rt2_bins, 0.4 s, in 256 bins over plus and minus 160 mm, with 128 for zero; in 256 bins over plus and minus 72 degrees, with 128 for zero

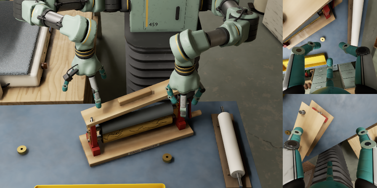R 472 -281 224, 0 0 -100, -91 -42 0, 142, tips 0 -83 147, 71 41 147, -71 41 146. L 572 28 240, -2 7 -100, -34 94 7, 55, tips 0 36 147, 31 -18 146, -31 -18 146. Base. Camera 1487 -144 1148, -73 3 -68, 3 100 1

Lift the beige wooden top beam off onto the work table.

0 129 153 145 130 129 127 15 128 131 128 125 126 128 132 126 128 103 123 139 128 128 129 85 128 141 128 139 122 128 117 121 128 128 128 128
